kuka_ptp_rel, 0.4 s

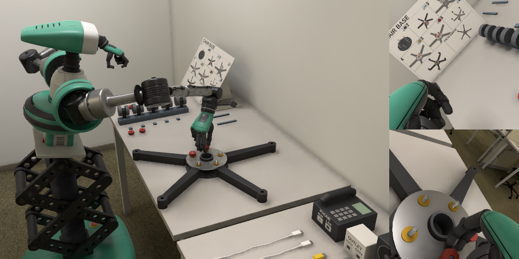R joints 122 32 -128 74 109 -106 173, 536 -292 63, 1 0 -100, -77 -64 -1, 35, tips 15 21 124, 24 71 126, 6 71 125, -10 42 60, -22 40 55. L joints 111 123 -80 124 104 -70 -14, 356 462 182, 1 1 -100, -97 26 -1, 21, tips 17 -22 107, 17 -72 108, 7 -44 75, -9 -40 66, -22 -39 60. Torso joints 165. Base. Camera -54 -1736 954, 31 83 -46, 93 -37 -3

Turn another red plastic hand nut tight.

R: PTP_REL {A1 3.39, A2 2.28, A3 -1.00, A4 10.17, A5 -10.45, A6 3.83, A7 -13.18}
R: GRIP(35.6)
R: SET_index({index_x 0.1, index_y 1.3, index_z 0.3})
R: SET_middle({middle_x 1.0, middle_y 0.2, middle_z -0.2})
R: SET_ring({ring_x 0.1, ring_y -1.0, ring_z 3.4})
R: SET_little({little_x 0.4, little_y -0.3, little_z 2.1})
L: PTP_REL {A1 -0.10, A2 0.06, A3 -0.29, A4 0.05, A5 -0.13, A6 0.24, A7 -0.07}
SET_torso({t1 1.4})
